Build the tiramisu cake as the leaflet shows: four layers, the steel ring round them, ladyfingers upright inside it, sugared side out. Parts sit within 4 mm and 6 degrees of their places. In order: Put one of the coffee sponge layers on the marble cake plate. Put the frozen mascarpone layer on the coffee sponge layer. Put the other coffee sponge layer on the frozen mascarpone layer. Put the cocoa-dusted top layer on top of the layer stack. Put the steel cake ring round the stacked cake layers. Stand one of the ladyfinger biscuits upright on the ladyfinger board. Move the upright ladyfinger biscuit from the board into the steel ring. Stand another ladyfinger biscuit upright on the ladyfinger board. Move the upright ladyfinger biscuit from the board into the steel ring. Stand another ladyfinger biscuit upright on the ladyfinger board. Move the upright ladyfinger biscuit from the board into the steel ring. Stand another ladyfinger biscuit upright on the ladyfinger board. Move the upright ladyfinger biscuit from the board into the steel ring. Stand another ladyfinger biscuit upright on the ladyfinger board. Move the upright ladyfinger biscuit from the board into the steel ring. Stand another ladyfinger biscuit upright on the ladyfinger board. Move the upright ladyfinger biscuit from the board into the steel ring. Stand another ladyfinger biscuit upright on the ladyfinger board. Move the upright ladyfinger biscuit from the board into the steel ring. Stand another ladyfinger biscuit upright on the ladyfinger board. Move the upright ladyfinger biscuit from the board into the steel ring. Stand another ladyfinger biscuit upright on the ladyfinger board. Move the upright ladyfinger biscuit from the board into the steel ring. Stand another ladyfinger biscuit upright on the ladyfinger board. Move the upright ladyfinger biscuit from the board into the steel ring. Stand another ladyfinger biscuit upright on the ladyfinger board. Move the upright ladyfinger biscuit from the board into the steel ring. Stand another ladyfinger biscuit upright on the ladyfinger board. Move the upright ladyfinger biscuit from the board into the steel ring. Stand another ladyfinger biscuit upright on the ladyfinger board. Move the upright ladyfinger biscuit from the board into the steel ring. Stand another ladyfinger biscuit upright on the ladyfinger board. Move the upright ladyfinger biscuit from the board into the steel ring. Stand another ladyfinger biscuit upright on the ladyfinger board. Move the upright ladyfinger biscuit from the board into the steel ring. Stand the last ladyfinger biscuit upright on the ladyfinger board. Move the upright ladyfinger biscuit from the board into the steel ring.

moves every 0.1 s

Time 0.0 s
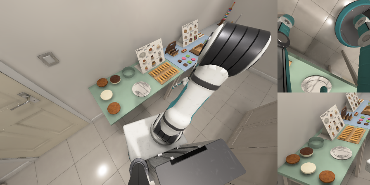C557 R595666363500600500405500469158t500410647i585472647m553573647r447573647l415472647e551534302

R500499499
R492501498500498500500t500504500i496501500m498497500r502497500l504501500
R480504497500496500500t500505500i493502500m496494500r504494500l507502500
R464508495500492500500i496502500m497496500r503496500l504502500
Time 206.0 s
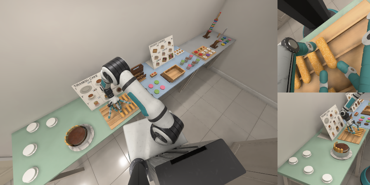C557 R453705335539576449453565560056t500464647i610465632m521529646r479529647l389464631e474575328

R505510494
R505511494
R504510496
R503507497
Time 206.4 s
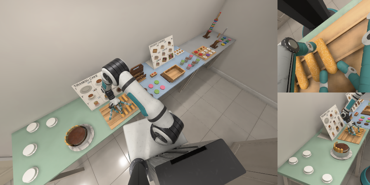C557 R455710333539576449453565560056t500464647i610465632m521529646r479529647l389464631e473577328

R502504498t500503500m499499500r501498500l499500499
Rt500502500i503499497r501499500
R500501499t500505498i501499499m497497499r503497499l501500500
R500502500t500506498i498500501m497496499r504496499l503501502
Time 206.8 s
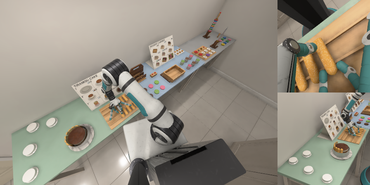C557 R455711333539577449453564561052t500467646i609465632m520528646r479527646l390464632e473578328

R500502501t500504499i496501503m498497499r503497499l504501503
Rt500503499i496502503m498498499r503498499l503501502
R501500500t500502499i498501502m497498499r503498499l501500501
Rm497498499l499500500
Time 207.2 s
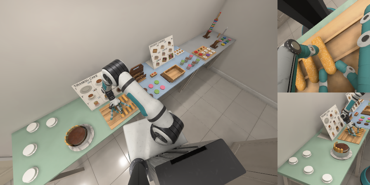C557 R454712333539576449453564560044t500472645i602467639m519525645r481523645l399467639e473579329

R501497500i501500499
R500491499501499501500t500501500
R498485498503498503500l501501501
R492483496509496509500i502499499l503501502
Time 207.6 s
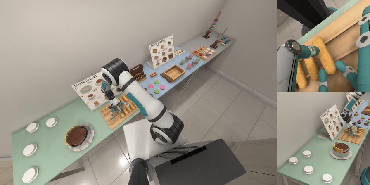C557 R454709333539578451451562561042t500473644i599468641m519524645r481523645l397467638e474575327

R486483494516493516500l502501501
R481485493520490521500m497498500
R478487492521490523500l502500501
R477489493522490525500i499500500r503499500l504501502
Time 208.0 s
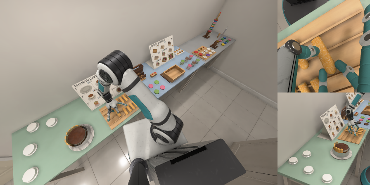C557 R445704331518596479430528566042t500473644i602467639m519524646r481523645l400468640e479557314

R477491495522490526500t500501500
R477493495520490527500i498501501l504501502
R477494496519490527500i496502503l503501502
R476495497519491527500i495502503
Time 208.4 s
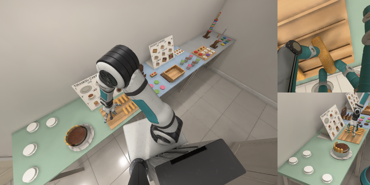C557 R433701331480598510419478555041t500474644i599468640m519523646r482522646l405469642e484548304

R476497497518492527500i496501502m497499499
R475499497516493527500
R475501498515493527500i498501501
R480505499513495522500
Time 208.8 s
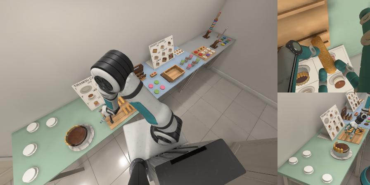C557 R421700330443577528431437535041t500474644i595469642m519523646r482522646l406470643e478552303

R486509499509497516500
R493508500505498509500
hold
hold
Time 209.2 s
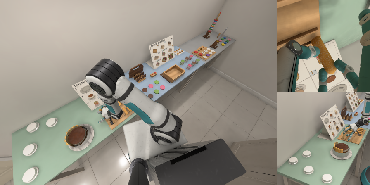C557 R416702330431565532440424527041t500474644i594470643m519523646r482522646l406470643e472560305

R502499500500500501500
hold
R501500500
hold
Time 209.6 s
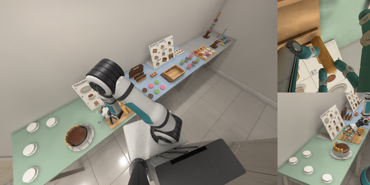C557 R416702330431565532441424527041t500474644i594470643m519523646r482522646l406470643e471560305

R500502500500500502500
R500504500501499504500
R500506500
R501506500
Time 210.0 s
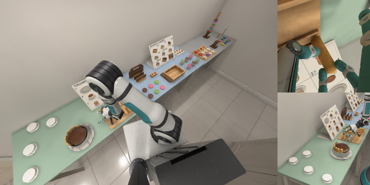C557 R416704330429562532443422526041t500474644i594470643m519523646r482522646l406470643e469564307

R501504499
R502502499
R502501499t500499500i503499498m498500499r502500499l497499498
R502502499t500496501i511496493m499501500r501501500l489496493
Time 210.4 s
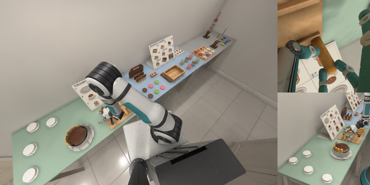C557 R416706330428562532444422526041t500474644i594470643m519524646r481523646l406469643e468565307

R502502499t500491502i515495490m502505501r498505501l487496491
R502502499t500494502i514495489m500503501r499504501l488496491
R503502499t500494501i510497492m502505500r498506500l490497492
R504502499t500493500m504506500r496506500l493498494
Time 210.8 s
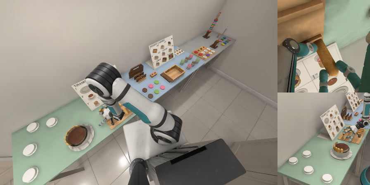C557 R417707330428562532443422526052t500466646i610464632m520527647r480527646l391465633e467566308

R504502498
R503502498t500496500
Rm501501500l498499498
hold
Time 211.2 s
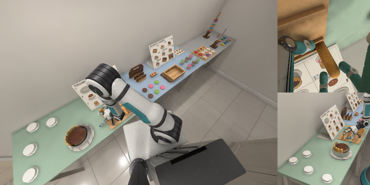C557 R417708330429562532443422526064t500460646i613464629m523533647r477532647l389464631e467567308

hold
Rl499500499
hold
hold
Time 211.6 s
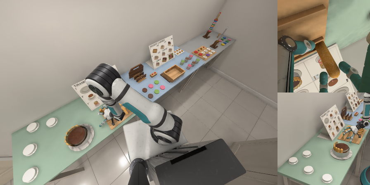C557 R417708330429562532443422526064t500460646i613464629m523532647r476532647l387463629e467567308

hold
hold
hold
R500496500498500496500t500499500m501501500r499501500
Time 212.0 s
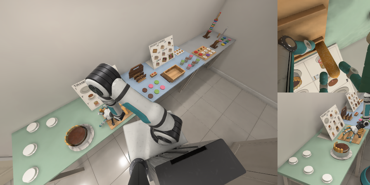C557 R417708330429563531443422526064t500460646i613464629m524532647r476532647l387463629e467567308

R499493501495500491500
R497490502493501484500r500501500
R495488503491501479500
R493487502490501477500
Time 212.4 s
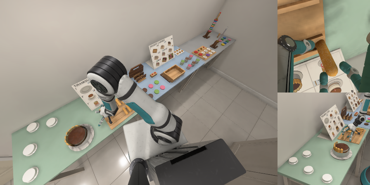C557 R416705331447582524426442535066t500459646i613464629m524533647r476533647l387463629e474557304

R493489503489501477500
R492490503489501477500t500501500m499498500r501499500
R492491505489501476500t500504500m497496500r503496500
R490491505488501476500t500508500m495493500r505493500
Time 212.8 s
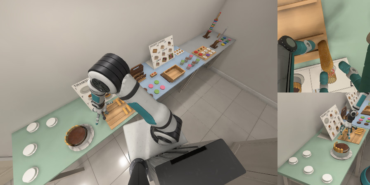C557 R413701332479597509413477543061t500462646i613464629m523531647r478531647l387463629e477554303

R491493504490501479500t500510500m494492500r506491500
R494495503493501484500t500501500m499499500r501499500
R497497501495501490500t500504499i498500501m497496499r503496499l503501502
R500498500t500501500i500499500m498498500r501498500l501500500
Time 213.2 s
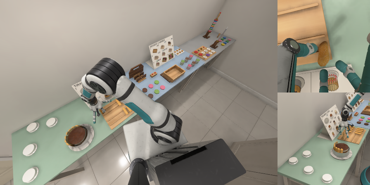C557 R411700333499600500411499545050t500467646i612464630m519527647r481526647l388464630e472559305

Rt500504500m497496500r503496500l499500499
Rt500503501i501500499m497496500r502496500
Rt500504500m497496500r503496500
Rt500504500m497496500r503496500
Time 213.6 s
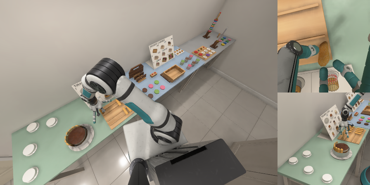C557 R411700333500600499411500545039t500472647i612463629m516522647r484522646l387464629e472560305

Rt500505500m497496500r503496500
Rt500504500m497496500r503496500
Rt500504500m497496500r503496500
Rt500505500m497496500r503496500
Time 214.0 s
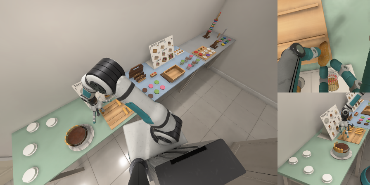C557 R411700333500600499411500545027t500478646i613464629m512517647r488517647l387464629e472560305

Rm497496500r503496500
Rt500505500m497495500r503496500
Rt500505500m497495500r503496500
Rt500505500m497495500r503495500
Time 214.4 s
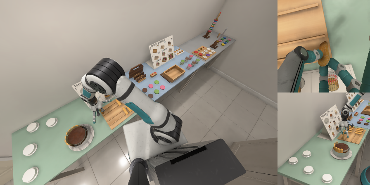C557 R411700333500600499411500545015t500484647i613464629m509512647r491512647l387464629e472560305

Rt500505500m496495499r503495499
Rt500501500m496495499r504495499
Rt500503498m498498498r502498498l501500501
Rt500506496i497501503m497496497r503496497l504501503
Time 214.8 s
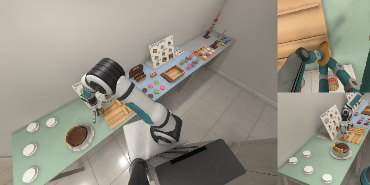C557 R411700333500600499411500545010t500485647i613464629m507510647r493510647l387464629e472560305

Rt500510494i494502505m496494495r504494495l506502505
Ri494502505l506502505
R500491498500501500500i494502505l506502505
R499480495500502500500i494502505l506502505
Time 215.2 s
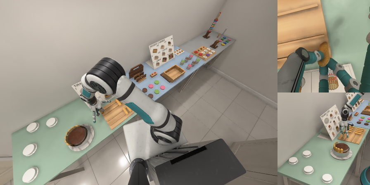C557 R411698332500600499411500546009t500486646i606466635m507509646r493510646l394466635e473559305

R492472482500508500500i494502504l506502504
R483469466500516500500i494502504l506502504
R476471454500521500500i493502504l507502504
R474476450500524500500i493502504m496493496l507502504
